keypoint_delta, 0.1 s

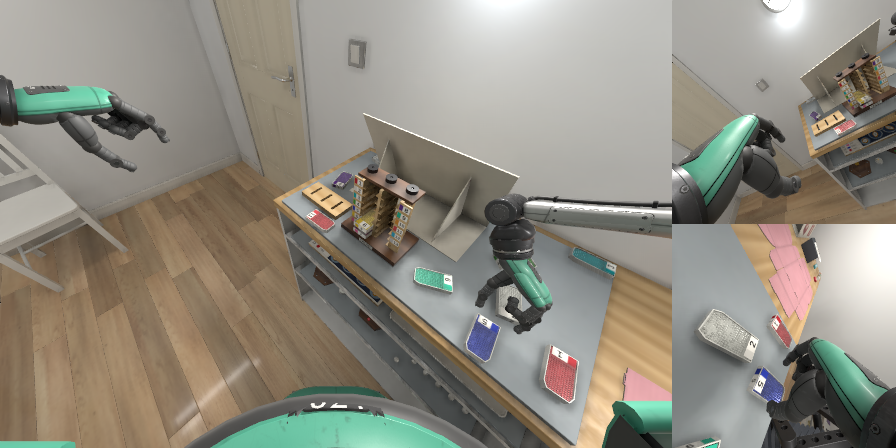R 338 466 174, -30 91 -30, 73 1 -69, 40, tips 15 9 124, 15 84 126, 6 43 74, -10 40 66, -21 39 60. L -341 206 367, 23 94 26, -61 35 -72, 38, tips 15 -10 124, 15 -83 125, 6 -44 74, -10 -40 66, -22 -39 59. Base. Head 0 45. Camera 540, 0 74 68, 100 0 0

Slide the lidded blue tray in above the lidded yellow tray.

R500502500496500503503500497t500500500i500500500m500500500r500500500l501500499 L500500500503498503497501497t500500500i500500500m500500500r500500500l500500500
